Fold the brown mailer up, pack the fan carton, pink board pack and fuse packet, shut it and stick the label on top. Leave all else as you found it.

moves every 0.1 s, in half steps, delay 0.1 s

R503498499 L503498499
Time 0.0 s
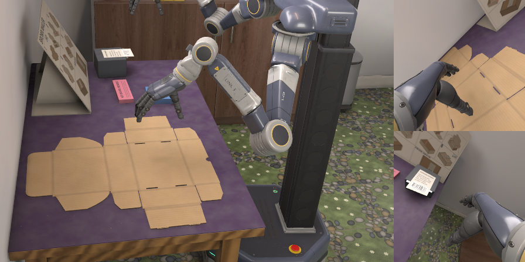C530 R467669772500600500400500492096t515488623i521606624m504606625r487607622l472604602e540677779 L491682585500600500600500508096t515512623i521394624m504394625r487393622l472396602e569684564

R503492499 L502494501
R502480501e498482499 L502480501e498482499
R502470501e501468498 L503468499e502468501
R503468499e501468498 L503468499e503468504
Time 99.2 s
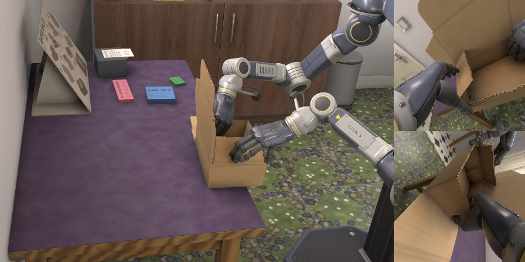C530 R530711604451587489514496401000t514541623i522554625m505552624r487550621l473550609e605690679 L555694555471596503593528522096t514510624i520398625m504398626r487397622l473402605e642676499

Lt501496501i504502501
hold
R502536502 L493508505496502497500t502496501
R502526500506500493500 L491508514485502495500
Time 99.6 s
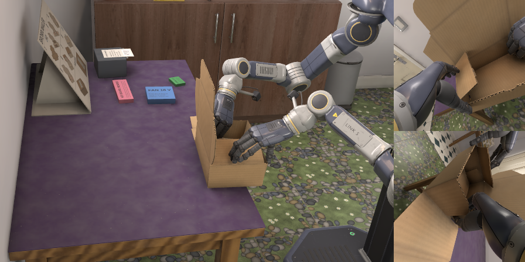C530 R530711604451587489514496401000t514541623i522554625m505552624r487550621l473550609e605690679 L555694555472596503594527522095t514509624i521399626m504398626r487397622l473402605e640675499

R502512498506504493500 L488506526473502492500i503501500
R505500497503504495500 L491504523479502494500
R505490497502504498500 L496504509
R507488497 L502510500
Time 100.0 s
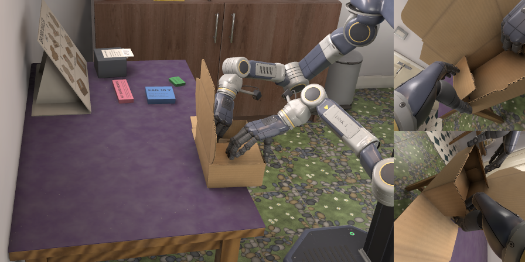C530 R530711604454588492511497401000t514542623i522555626m505553624r487550621l473550609e604690679 L553695558475596490595527518096t515509624i522398625m504398626r487397622l473402605e631672502

R507490497500500500500i497482492 L504516499500500498500t502496501
L502522500i501503501
Rt503528486 L500528500m500501500e504502499
L500532498t501498501i500503501
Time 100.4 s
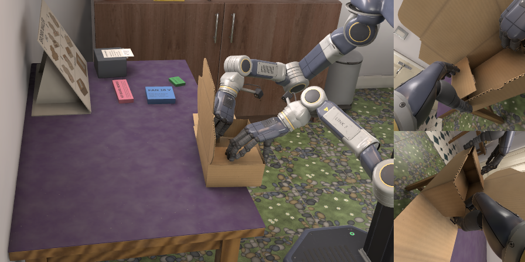C530 R531709604453588493510497401000t515542623i520556626m505553624r488549621l473550609e604690679 L554697559474596490594528518094t516507624i523398625m503396625r487397622l473402605e632673503

L499532496i499502501m501503501
L499524496t500499500i498499500m501504501
Lt500499500r501502501
Lm501506501r501503501
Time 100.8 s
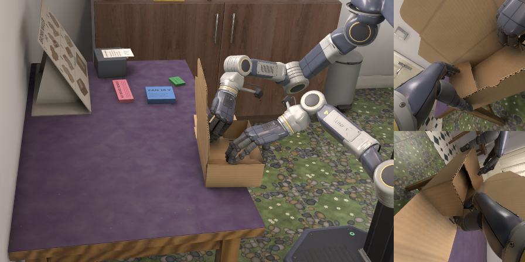C530 R531709604454588493510497401000t515542623i520556626m505553625r488549621l473550609e604690679 L554700559472595489594529517094t516506625i522399626m504395624r487395621l473401605e633674502

Lt499501500r501504501
Rt502521491i500486494m500495497r500499499 Lt499502500m501507502
R500500498t500507497i500495498m500498499r500499500 Lm500507502r501504501
Rt500499500i500501500m500501500r500501500l500501500 Lm500508502r501505501
Rt500498500i499502500m500502500r500502500l500502500
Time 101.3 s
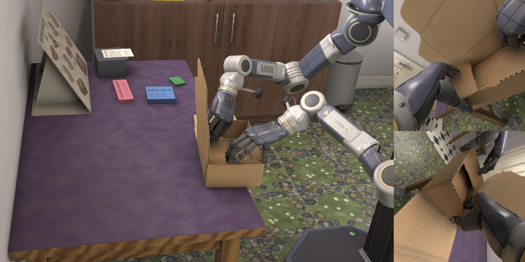C530 R531709604454588493510497401000t515541624i521556626m504553625r487550621l473550609e604690679 L553700559472595488594530517096t515508624i521399626m505396625r487396621l473401605e633674503

Rt500498500i499503500m500504500r500504500l500504500 Lm500508501r501505502
Rt500497500i499504500m500505500r500505500l500505500 Lm499508501r501505502
Rt500487500i500510499m500512500r500516501l499515500 Lm499509501r501506502
Rt500480500i501517499m500514500r500519501l499522501
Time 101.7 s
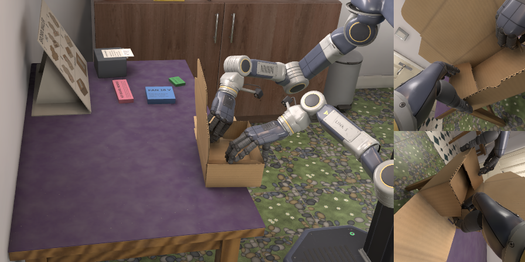C530 R531709604453588493511497401005t515538624i520560626m504557625r487553621l473554609e604690679 L553699559472595488594530517095t515508624i521399626m505396625r487396621l473401605e633674502

Rt500475501i501521500m500524501r500521501l500523502
Rt500482500i501516500l500516500 Lr501506502
Rt500490500r500511500l501509499 Lm498509501r501507502
Rr500508499l500506499
